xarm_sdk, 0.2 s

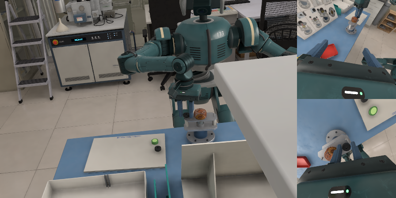R 533 -182 117, 0 1 -100, -42 -91 -1, 30. L 463 206 206, 32 -83 -46, -94 -34 -4, 110. Camera 1476 -317 719, -88 0 -48, 6 99 -10
right.set_servo_cartesian([533.5, -181.5, 116.9, -179.6, 0.3, -24.9])
right.set_gripper_position(229)
left.set_servo_cartesian([463.5, 206.3, 205.6, -175.5, -62.3, -74.0])
left.set_gripper_position(850)

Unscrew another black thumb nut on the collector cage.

right.set_servo_cartesian([533.4, -181.6, 115.9, -179.6, 0.8, -52.4])
right.set_gripper_position(159)
left.set_servo_cartesian([463.2, 206.1, 205.2, -175.6, -62.3, -73.9])
